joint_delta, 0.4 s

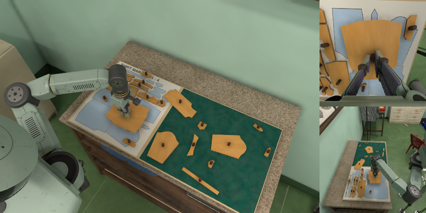R joints -76 103 78 123 73 94 34, 607 88 69, 0 0 -100, -99 -13 0, 11. Torso joints 618. Base. Camera 209 -412 1042, 44 33 -84, 59 -81 -2

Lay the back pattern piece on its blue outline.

R452541490502460484258489 B500500500
